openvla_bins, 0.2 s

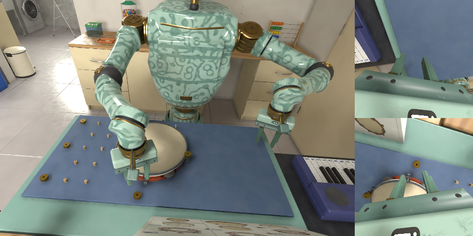R -116 175 568, -4 78 62, -92 22 -33, 42. L 323 86 712, -4 79 62, -90 -30 33, 42. Base. Camera 603, 5 -78 -62

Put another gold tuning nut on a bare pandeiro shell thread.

123 130 125 128 128 129 99 128 128 128 128 128 128 96 128 128 128
